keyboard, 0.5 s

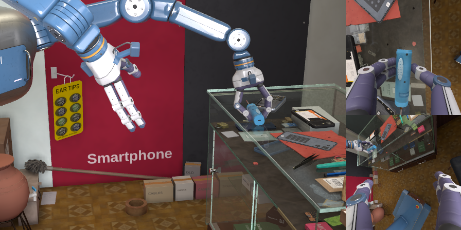R -76 340 1115, 48 76 44, 4 49 -87, 126, tips 0 -75 145, 12 74 147, -12 74 147. L 261 537 1592, 26 95 -19, -96 26 -6, 26, tips 0 22 145, 12 -21 146, -12 -21 147. Camera 560, 0 32 95, 100 -1 0

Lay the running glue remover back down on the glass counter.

L> z22 thumb 0 12 1 index 0 -9 0 middle 0 -9 0
